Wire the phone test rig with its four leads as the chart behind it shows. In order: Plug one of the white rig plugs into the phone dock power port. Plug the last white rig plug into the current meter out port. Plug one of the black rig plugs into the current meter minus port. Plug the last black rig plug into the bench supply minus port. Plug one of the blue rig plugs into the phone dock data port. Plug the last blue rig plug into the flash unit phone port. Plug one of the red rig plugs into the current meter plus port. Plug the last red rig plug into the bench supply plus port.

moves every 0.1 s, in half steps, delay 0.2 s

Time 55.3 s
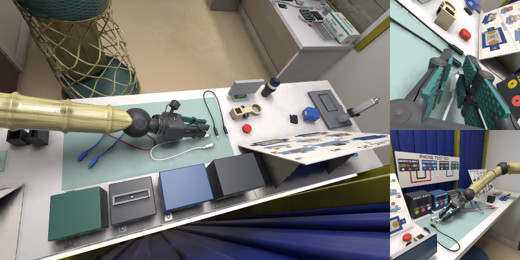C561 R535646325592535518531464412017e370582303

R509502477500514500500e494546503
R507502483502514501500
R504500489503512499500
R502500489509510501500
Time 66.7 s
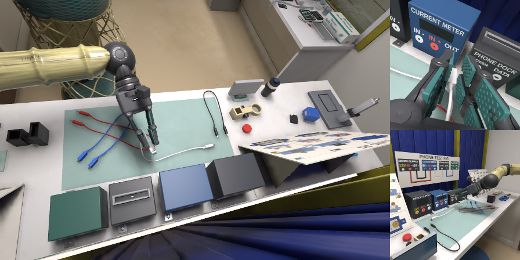C561 R490628302538549422410500456015e357586303

R490538489486524496500e563448500
R497544489491516499500e555460502
R500536493496508500500e536480502
R500518496500504500500
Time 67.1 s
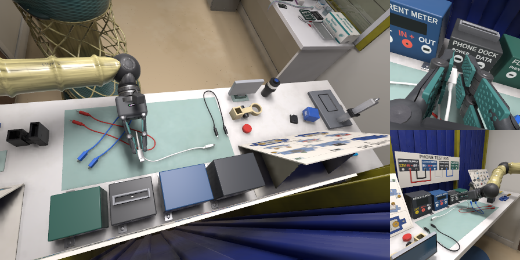C561 R484634299523537410403500475015e366581303

hold
R502498504e503490499
hold
R502500501
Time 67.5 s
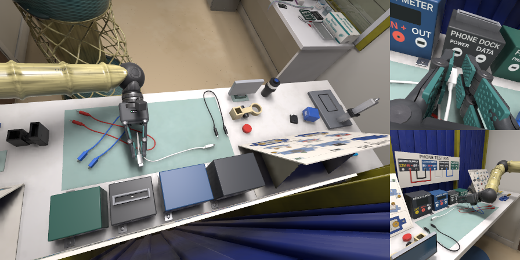C561 R484639298519535408402500479015e370578303

hold
R499500497
R498502483499504502500e503490499
R500504468501506503500
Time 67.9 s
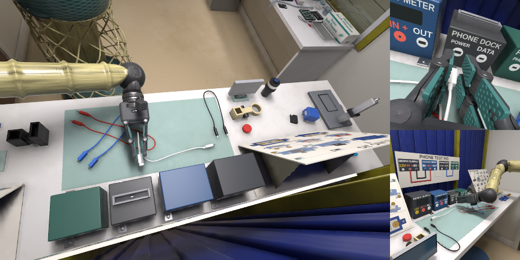C561 R485639298519535409402500479015e371577303

R505504464501504503500
R508502467e519450504
R506498474e519440504
R506494482e510460503
